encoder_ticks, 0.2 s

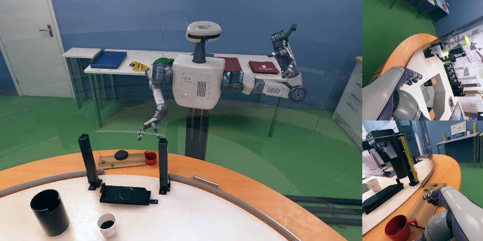R joints -65 27 -14 138 -82 -45 158, 255 -252 899, 77 30 -57, 46 -88 15, 96, tips 15 -12 123, 21 106 124, 4 106 125, -13 107 122, -28 104 102. L joints -30 78 130 132 112 -115 147, 218 395 1430, 85 -50 -12, -38 -77 51, 96, tips 15 12 123, 21 -106 124, 4 -106 125, -13 -107 122, -28 -104 102. Torso joints 756. Base. Camera 1363 173 1823, -81 -17 -56, -22 98 2
1304,2353,1888,3618,1116,1531,3847,96,15,-12,123,21,106,124,4,106,125,-13,107,122,-28,104,102,1702,2931,3525,3546,3319,735,3716,96,15,12,123,21,-106,124,4,-106,125,-13,-107,122,-28,-104,102,756,0,0,2048

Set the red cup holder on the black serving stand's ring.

1303,2353,1887,3618,1113,1530,3848,96,15,-12,123,21,106,124,4,106,125,-13,107,122,-28,104,102,1703,2929,3525,3545,3319,735,3713,96,15,12,123,21,-106,124,4,-106,125,-13,-107,122,-28,-104,102,756,4,-20,2098
